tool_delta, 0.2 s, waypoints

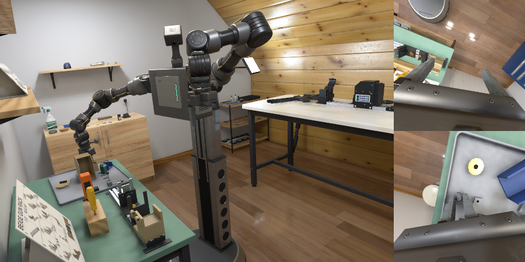R -783 647 1728, 6 99 12, 88 0 -47, 18. L 5 245 952, 0 100 0, 67 0 -75, 110. Base. Camera 1527, -2 27 96, 100 9 0

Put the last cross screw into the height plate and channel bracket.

R500500500500500500482 L500500500 B500500500
